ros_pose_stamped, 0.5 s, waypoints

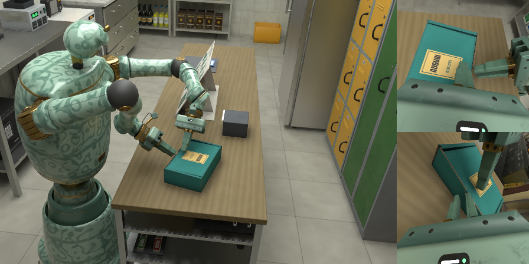R 460 6 60, 81 15 -57, 58 -40 71, 14. L 511 7 89, -6 -67 -74, -100 10 -1, 0. Base. Camera 828 -1086 858, -20 83 -52, 97 26 4
right_pose: {position: {x: 0.4605, y: 0.0062, z: 0.0603}, orientation: {x: 0.725, y: 0.511, z: 0.420, w: 0.194}}
right_gripper: {position: 0.0142}
left_pose: {position: {x: 0.5107, y: 0.0070, z: 0.0890}, orientation: {x: 0.625, y: -0.693, z: 0.244, w: 0.264}}
left_gripper: {position: 0.0000}
base: {forward: 0.0000, left: 0.0000, turn_left: 0.000}

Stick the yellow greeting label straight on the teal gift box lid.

right_pose: {position: {x: 0.4511, y: -0.0805, z: 0.1242}, orientation: {x: 0.750, y: 0.623, z: 0.218, w: 0.041}}
right_gripper: {position: 0.0403}
left_pose: {position: {x: 0.5235, y: 0.1159, z: 0.1441}, orientation: {x: 0.625, y: -0.693, z: 0.244, w: 0.264}}
left_gripper: {position: 0.0381}
base: {forward: 0.0000, left: 0.0001, turn_left: 0.000}
